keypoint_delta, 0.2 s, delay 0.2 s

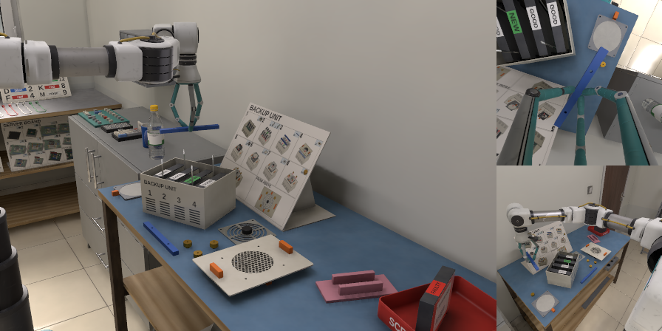R -190 438 1549, 0 100 -2, -36 2 93, 12, tips 0 -16 199, 7 8 197, -7 8 197. Base. Camera 1463, 0 35 94, 100 -1 0

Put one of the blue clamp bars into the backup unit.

R522495432485500505509500485t500511496i495493498m505493498 B500500500
